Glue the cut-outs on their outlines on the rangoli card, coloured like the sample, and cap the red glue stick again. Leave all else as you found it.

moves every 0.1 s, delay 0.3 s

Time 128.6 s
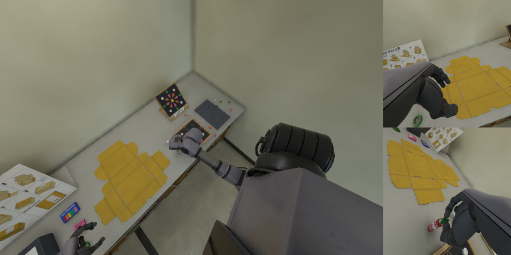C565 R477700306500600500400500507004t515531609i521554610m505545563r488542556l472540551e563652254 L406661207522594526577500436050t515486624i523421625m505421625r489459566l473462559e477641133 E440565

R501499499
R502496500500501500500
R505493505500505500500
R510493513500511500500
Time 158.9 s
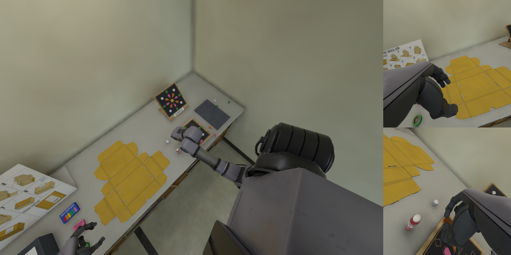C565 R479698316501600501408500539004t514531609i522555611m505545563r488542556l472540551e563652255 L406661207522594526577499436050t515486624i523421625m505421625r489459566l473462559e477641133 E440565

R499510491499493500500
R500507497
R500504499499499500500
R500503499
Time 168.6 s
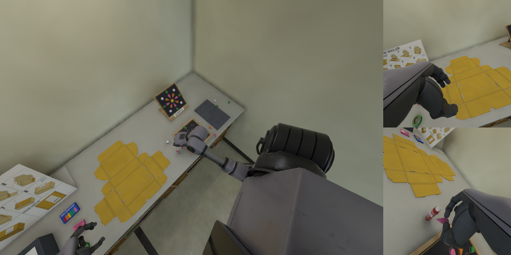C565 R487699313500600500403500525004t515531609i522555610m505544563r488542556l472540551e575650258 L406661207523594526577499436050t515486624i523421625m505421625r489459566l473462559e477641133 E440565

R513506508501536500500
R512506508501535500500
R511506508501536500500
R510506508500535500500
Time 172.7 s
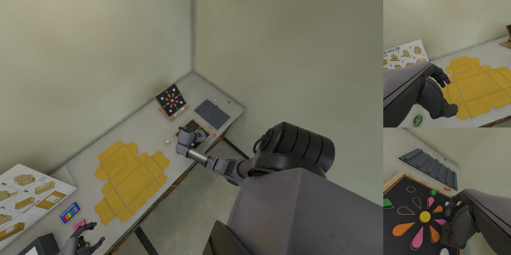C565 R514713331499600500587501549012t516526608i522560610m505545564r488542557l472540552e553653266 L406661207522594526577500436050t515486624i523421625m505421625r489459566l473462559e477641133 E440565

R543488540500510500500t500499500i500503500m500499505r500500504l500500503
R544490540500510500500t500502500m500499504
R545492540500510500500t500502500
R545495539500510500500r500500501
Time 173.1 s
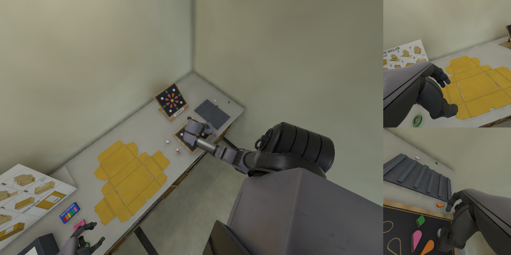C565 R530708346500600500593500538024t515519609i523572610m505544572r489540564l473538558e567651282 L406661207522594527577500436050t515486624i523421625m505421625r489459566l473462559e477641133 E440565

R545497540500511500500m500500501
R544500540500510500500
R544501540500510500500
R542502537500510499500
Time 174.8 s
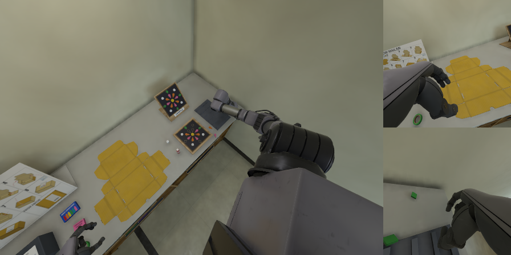C565 R571708384500600500600500506022t516521609i523572610m505544574r489540566l473538559e589631318 L408661206522594527578500437050t515486624i523421625m505421625r489459566l473462559e483641132 E440565

B449466545
B451467543
B456470539
B462475534
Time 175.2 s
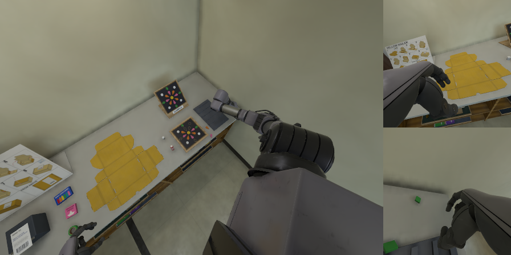C564 R573707387500600500600500507022t516521609i523572610m505544574r489540566l473538559e591630321 L411660207522594527579500438050t515486624i523421625m505421625r489459566l473462559e489640133 E440565

B473483524
B485491513
hold
hold
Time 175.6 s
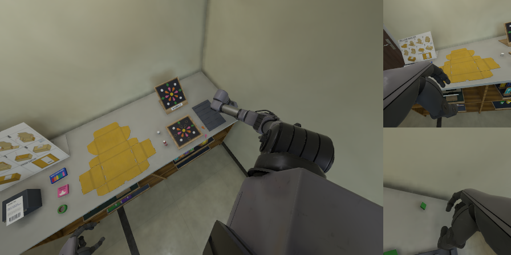C565 R574708386500600500600500507022t516521609i523572610m505544574r489540566l473538559e590631319 L411662206522594527578500438050t515486624i523421625m505421625r489459566l473462559e485641132 E440565

hold
hold
hold
hold
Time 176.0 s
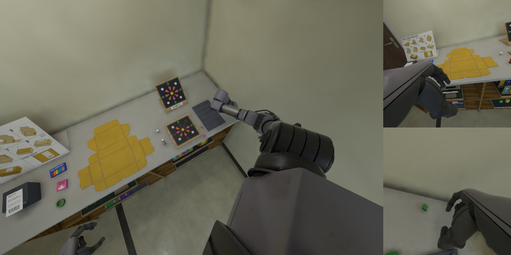C564 R571708385500600500600500504022t516521609i523572610m505544574r489540566l473538559e586631318 L404662210522594526577500436050t515486624i523421625m505421625r489459566l473462559e474641135 E440565

hold
R503501507
R506503516
R508506525
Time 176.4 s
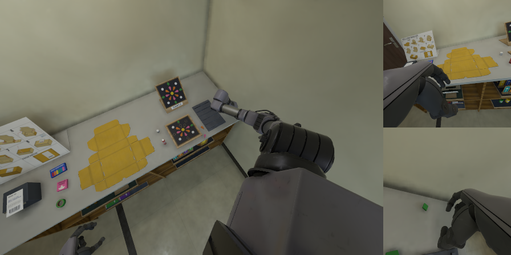C564 R572708385500600500600500504022t516521609i523572610m505544574r489540566l473538559e586631318 L404662210523594526577500436050t515486624i523421625m505421625r489459566l473462559e475641135 E440565

R509509528
R507510522
R504509514
R502506507
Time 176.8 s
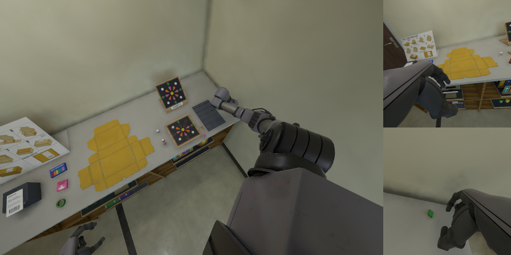C564 R575711394500600499600500504022t516521609i523572610m505544574r489540566l473538559e578632322 L404662210523594526577500436050t515486624i523421625m505421625r489459566l473462559e475641135 E440565

hold
hold
hold
hold
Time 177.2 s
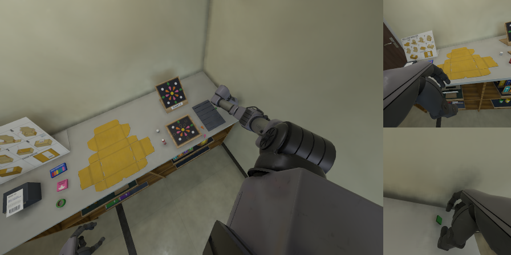C564 R576713398500600500600500504022t516521609i523572610m505544574r489540566l473538559e571632324 L405662210523594526577500436050t515486624i523421625m505421625r489459566l473462559e475641135 E440565

R502503501t500501500i500498500
R504507503500499500500t500505500i500495500
R504510504
R504510503501499500500i500495500
R503510502i500495500
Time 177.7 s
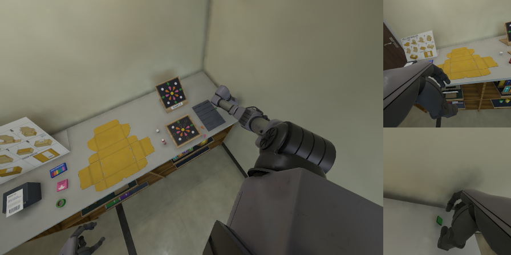C564 R577715399500600500600500505020t516522609i523570610m505544574r489540566l473538559e570632324 L405662210523594526577500436050t515486624i523421625m505421625r489459566l473462559e475641135 E440565

R503509501t500501500i500495500
R501507501t500502500i500495500
R500504500t500503500i500495500
R500502500t500504500i500495500
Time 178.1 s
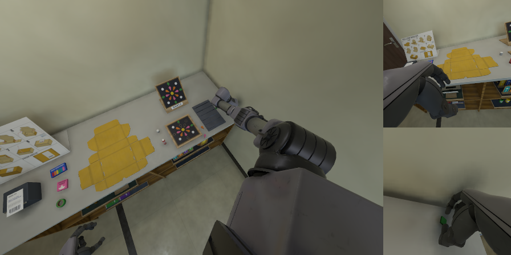C564 R578719400500600500600500506012t516526609i522562610m505544574r489540566l473538559e564633325 L405662210523594526577500436050t515486624i523421625m505421625r489459566l473462559e475641135 E440565

Rt500504500i500495500
Rt500504500i500495500
Rt500500499i500499499
Rt501503498i500498498m500500499r500500499
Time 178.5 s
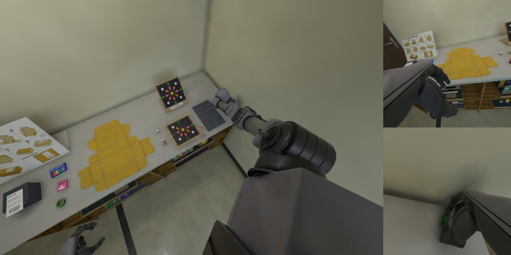C564 R578720400500600500600500506005t516530609i522556610m505544574r489540566l473538559e562633326 L405662210523594526577500436050t515486624i523421625m505421625r489459566l473462559e475641135 E440565

Rt501504497i500497497m500500497r500500497l500500498
hold
Rt500505499i499495498m500500497r500500497l500500498
Rt500506499i499494498m500500497r500500497l500500498
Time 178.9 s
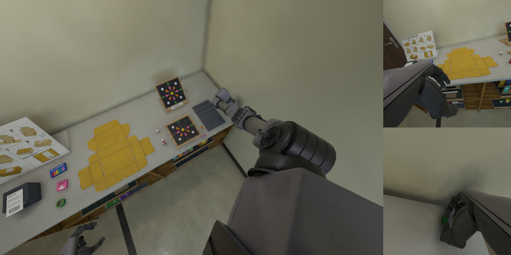C564 R578720400500600501600500506004t516531608i522555609m505544573r489540565l473538559e562633326 L404662210523594526577500436050t515486624i523421625m505421625r489459566l473462559e475641135 E440565

Rt501507498i500493497m500500497l500500498
R499499500500499500500t501508497i499492496m500500497r500500497l500500498
R496492498500497500500
R491484494500494499500m500500497r500501497l500501498
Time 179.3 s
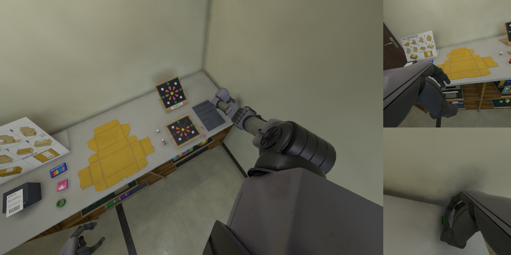C564 R578720400500600501600500506003t515531609i522555610m505544569r489540561l473538556e562633326 L405662210523594526577500436050t515486624i523421625m505421625r489459566l473462559e475641135 E440565

R478480486500486499500
R463482478499477500500m500500497r500501498l500501498
R454487472499472501500
R449490469499469501500t502508497m500501498r500501498l500501498
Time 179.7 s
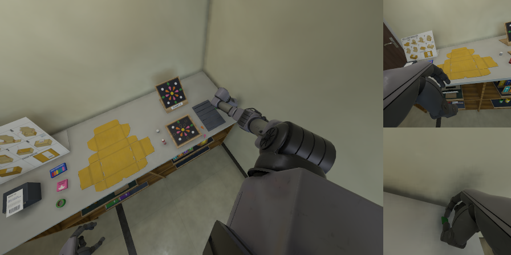C564 R573714397501600501599499517003t515531609i522554610m505544566r488541558l473539554e574634321 L405662210523594526577499436050t515486624i523421625m505421625r489459566l473462559e475641135 E440565

R445491468500466500500
R445492468500466500500
R444492468500466501500
R445491468499466501500
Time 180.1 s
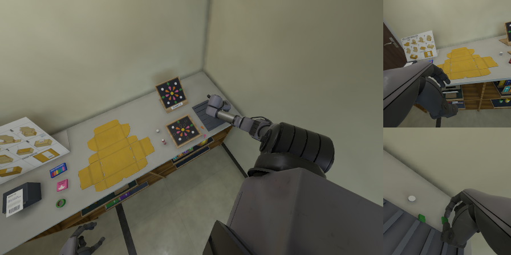C564 R553709385501600500582499557004t515531609i522554610m505545564r488542556l472540552e583638309 L405662210523594526577499436050t515486624i523421625m505421625r489459566l473462559e475641135 E440565

R446491468499466501500
R446492468500466500500
R446493469500466500500
R444492468500466501500
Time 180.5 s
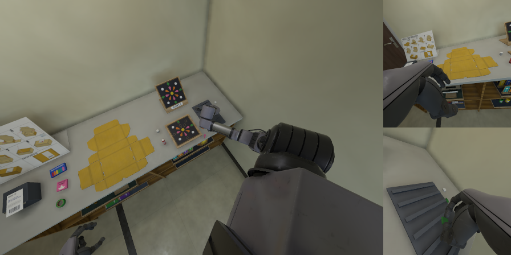C564 R530705371500600500545500590004t515531609i522554610m505545563r488542556l472540551e581645296 L404662210523594526577499436050t515486624i523421625m505421625r489459566l473462559e475641135 E440565

R445493468500466501500
R446494468500466501500
R445495468500466501500
R445495469499467501500
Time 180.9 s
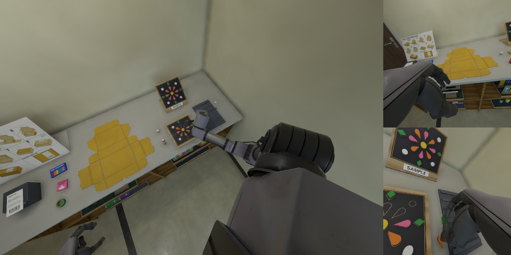C564 R507702358501600500497500600004t515531609i522554610m505545563r488542556l472540551e573651283 L404662210523594526577499436050t515486624i523421625m505421625r489459566l473462559e475641135 E440565

R444496467499466500500
R445497467499466501500
R445498468499465501500
R445498468499465501500
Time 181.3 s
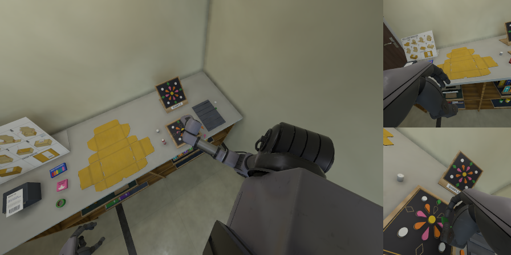C564 R484700344501600500450500587004t515531609i522554610m505545563r488542556l472540551e560654272 L404662210523594526577500436050t515486624i523421625m505421625r489459566l473462559e475641135 E440565

R448498470499468501500
R453499472499471500500
R467503480500479500500
R482508489500489501500
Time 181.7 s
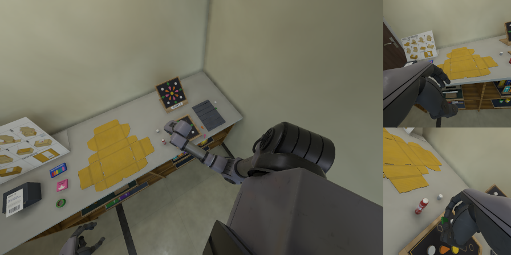C564 R461698331500600501415500553004t515531609i522554610m505545563r488542556l472540551e545653268 L404662210523594526577500436050t515486624i523421625m505421625r489459566l473462559e475641135 E440565

R494509496499496501500
R499506499499499500500
R500504500
hold
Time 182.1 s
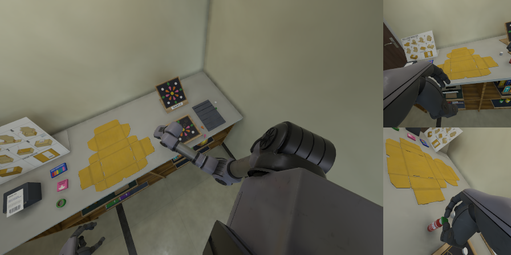C564 R452700325500600501406500535004t515531609i522554610m505545563r488542556l472540551e538652267 L405662210523594526577499436050t515486624i523421625m505421625r489459566l473462559e475641135 E440565

R502501499
R502498499
R505495503500501500500
R509493509500503500500
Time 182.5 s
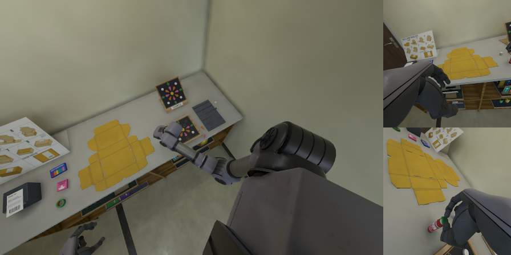C564 R452700325500600500406500534004t515531609i522554610m505545563r488542556l472540551e537652268 L404662210523594526577500436050t515486624i523421625m505421625r489459566l473462559e475641135 E440565

R518501519500507500500
R526513526500510500500
R529524528500511500500
R527531526500510500500
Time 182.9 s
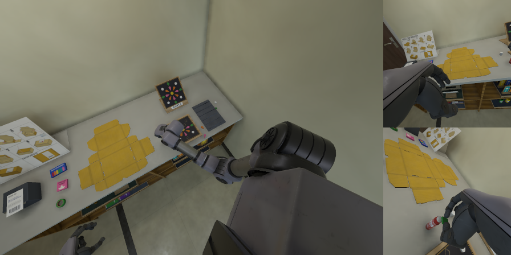C564 R456699329500600500408500539004t515531609i522554610m505545563r488542556l472540551e541653270 L404662210523594526577500436050t515486624i523421625m505421625r489459566l473462559e475641135 E440565

R519527519500507500500
R512519512500504500500
R506511506500502500500
R502504502
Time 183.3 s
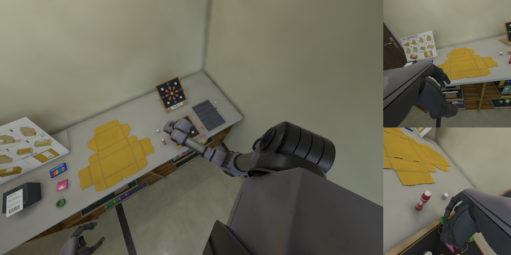C564 R466710339500600500414500551004t515531609i522554610m505545563r488542556l472540551e549653277 L405662210523594526577500436050t515486624i523421625m505421625r489459566l473462559e475641135 E440565

hold
R500500500
hold
hold
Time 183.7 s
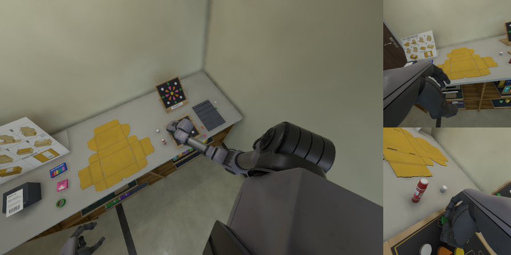C564 R468713341500600500415500553004t515531609i522554610m505545563r488542556l472540551e550653278 L404662210523594526577500436050t515486624i523421625m505421625r489459566l473462559e475641135 E440565

R500504499500502500500
R500508499501503500500t503508497m500500499r500501500
R500509499500503500500
R500508500500501500500
R500507501
R500506500
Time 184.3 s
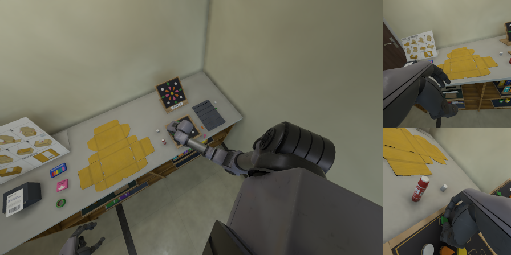C564 R468715341500600500417500555004t515531609i522554610m505545563r488543556l472540551e550653277 L404662210523594526577499436050t515486624i523421625m505421625r489459566l473462559e475641135 E440565

hold
hold
Rt502507498i500494497
R501502499t501502499i500498499
Rt500499500i500501500
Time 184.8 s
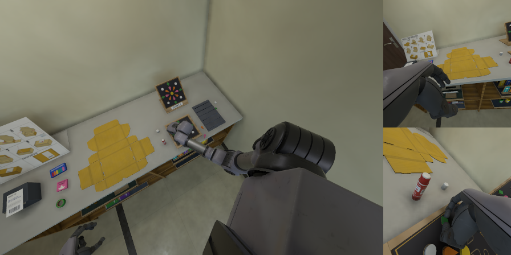C564 R468717341500600500417500555005t515530608i522555609m505545563r488543556l472540551e549653277 L404662210523594526577500436050t515486624i523421625m505421625r489459566l473462559e475641135 E440565

R500501499
R500499499t500498500i500501500
R501496500i500502500
R507490500500502500500t500497500i500505500m500500502r500499502l500499501
R515485500500505500500t500495500i501510500m500499506r500499505l500499504
R532487499500511500500t500492501i501512500m500498507r500499505l501498505
R548492498500516500500t500490501i501512500m500499507r500499505l500498505
R559495497500519500500t500491500i501510500m500500506r500499505l500499504
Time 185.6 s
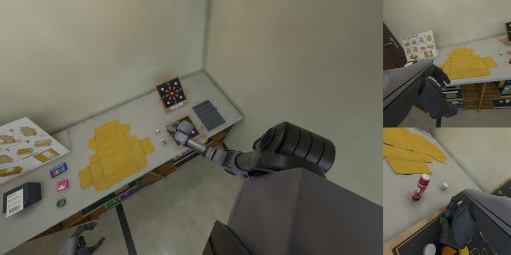C564 R470714341500600500418500557009t515528608i522558609m505545564r488542557l472539552e553653276 L404662210523594526577500436050t515486624i523421625m505421625r489459566l473462559e475641135 E440565

R562496498500520500500t500495499r500499504l500500503
R563499498500520500500t500499499r500499503
R562501498500520500500t500502500m500500501r500499502
R560504498500520499500
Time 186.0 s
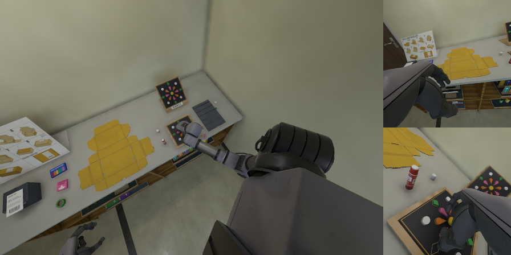C564 R490710340500600500433500575026t515517609i523573609m505543572r489541563l473537558e573652271 L405662210523594526577499436050t515486624i523421625m505421625r489459566l473462559e475641135 E440565

R553506499500518499500
R539507499500513500500
R526506499500509500500
R511504500
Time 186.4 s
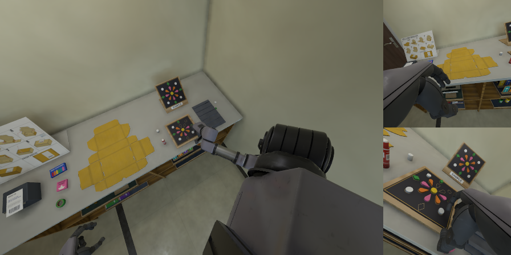C564 R516711339500600500457500590026t515518608i523574609m505543574r489540566l473538559e592645270 L405662210523594526577499436050t515486624i523421625m505421625r489459566l473462559e475641135 E440565

R503502500
hold
hold
hold
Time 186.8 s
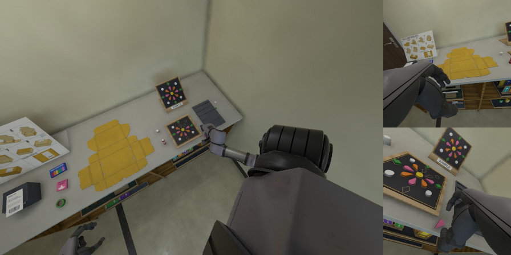C564 R525713339500600500467500595026t515518609i523574609m505543574r489540566l473538559e597642270 L404662210523594526577499436050t515486624i523421625m505421625r489459566l473462559e475641135 E440565

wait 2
R500506501500496500500t500503500i500498500
R500512502500493500500t500506500i499495500
R501514502500494500500
R500512501500496500500i499495500
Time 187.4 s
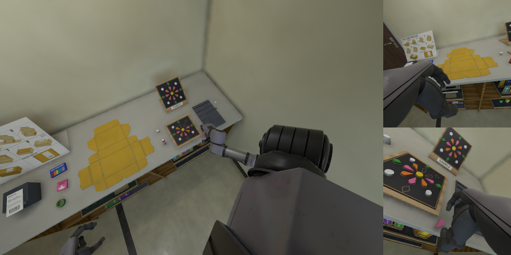C564 R525714339500600500465500594025t515519609i523574609m505543574r489540566l473538559e597642270 L404662210523594526577500436050t515486624i523421625m505421625r489459566l473462559e475641135 E440565

R500508501i499495500
R500505500t500501500i499495500
R500502500t500502500i500495500
Rt500503500i500495500
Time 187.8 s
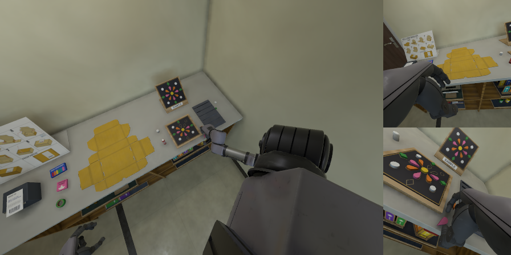C564 R525719339500600500459500591016t515524609i523568609m505543574r489540566l473538559e596643271 L404662210523594526577500436050t515486624i523421625m505421625r489459566l473462559e475641135 E440565

Rt500503500i500495500
Rt500503500i500495500
Rt500504500i500495500
Rt500504500i500495500
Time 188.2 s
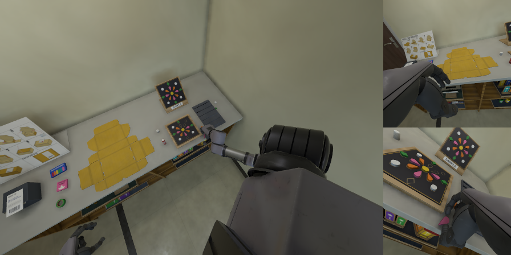C564 R525720340500600500459500591011t515527609i522561610m505543574r489540566l473538559e596643271 L404662210523594526577500436050t515486624i523421625m505421625r489459566l473462559e475641135 E440565

Rt500504500i500495500
Rt500504500i500495500
Rt500502498i500498498
Rt501505497i500496497m500500498r500501498l500500498
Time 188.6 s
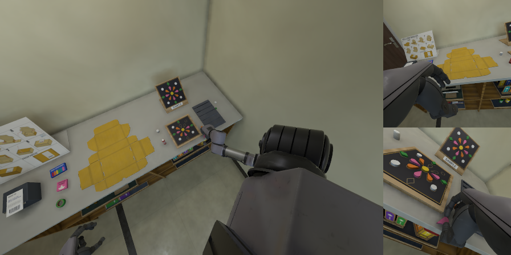C564 R525720339500600500459500591005t515530609i522556610m505543574r489540566l473538559e596643271 L404662210523594526577500436050t515486624i523421625m505421625r489459566l473462559e475641135 E440565

Rt501507496i499494496m500500497r500500497
R500501500m500500497l500500497
R500499500t501508497i499493497m500500497r500500497
R498491500m500500497r500500497l500500498
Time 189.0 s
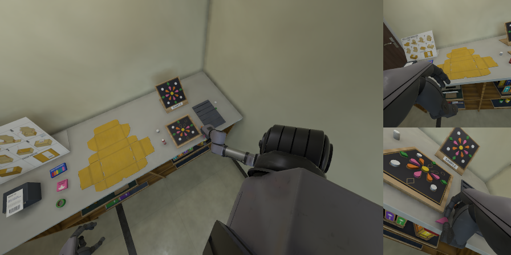C564 R525720339500600500459500591004t515530608i522555609m505543572r489540564l473538558e596643271 L404662210523594526577500436050t515486624i523421625m505421625r489459566l473462559e475641135 E440565

R493481499500498500500m500500497l500500498
R476476496500492500500m500500497r500500497l500500498
R459477492500487500500
R446480490500484500500m500500497r500501497l500501498
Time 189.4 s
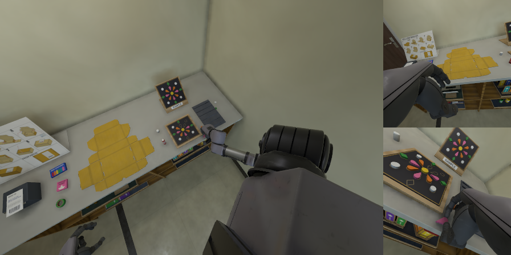C564 R524716339500600500459500591004t515531609i522555610m505543569r489540561l473538555e597642271 L405662210523594526577499436050t515486624i523421625m505421625r489459566l473462559e475641135 E440565

R442482489500482500500
R442483489500482500500
R442484489500482500500t502508497m500501498r500501498l500501498
R441486489500481500500
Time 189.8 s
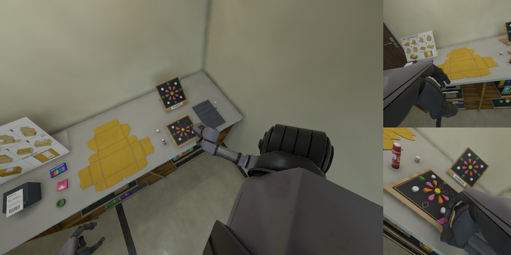C564 R504707335500600500440500580004t515531609i522555610m505543565r488541558l473538553e583649268 L404662210523594526577500436050t515486624i523421625m505421625r489459566l473462559e475641135 E440565

R441488489500481500500
R442490489500481501500
R442491489499481501500
R446493490500483500500
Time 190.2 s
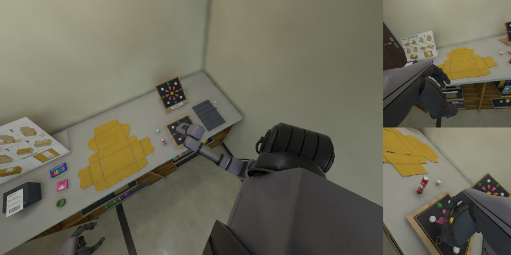C564 R479701331501600501420500561004t515531609i522555610m505544563r488542556l472539551e561653266 L404662210522594526577500436050t515486624i523421625m505421625r489459566l473462559e475641135 E440565

R453496492500486500500
R469503494500490500500
R485508497500495500500
R495508499
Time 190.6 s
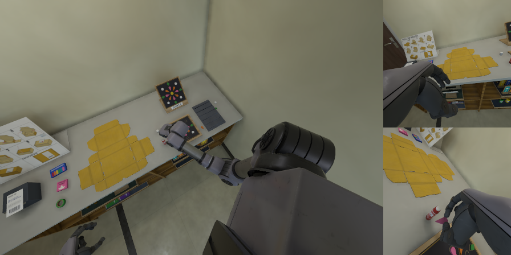C564 R456698326500600500408500539004t515531609i522555610m505544563r488542556l472539551e541653267 L404662210522594526577500436050t515486624i523421625m505421625r489459566l473462559e475641135 E440565

R499505500
hold
hold
R502500499
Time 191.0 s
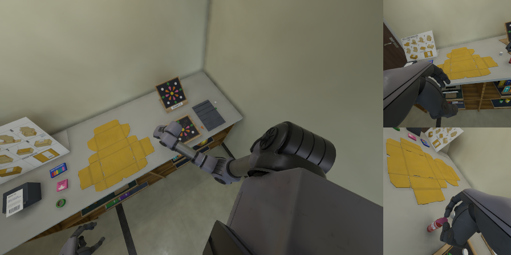C564 R451700326500600501406500535004t515531609i522555610m505544563r488542556l472539551e537652268 L404662210523594526577500436050t515486624i523421625m505421625r489459566l473462559e475641135 E440565

R503497500
R506494506500499500500
R512494515
R521500529500497500500
